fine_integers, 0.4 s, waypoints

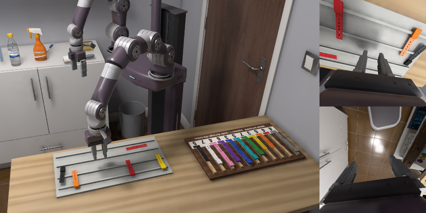R 308 -202 178, 1 0 -100, 0 100 0, 94. L 528 351 72, -1 0 -100, 96 -28 -1, 32. Base. Camera 1026 1266 950, -57 -63 -53, -76 65 3
30832,-20225,17812,10,31363,-78,9400,52826,35144,7154,-25174,-18786,140,3185,0,0,0

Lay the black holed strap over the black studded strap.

30853,-20210,17801,11,31360,-70,9400,57617,32746,7164,-26999,-16143,-87,3185,-2,-1,1
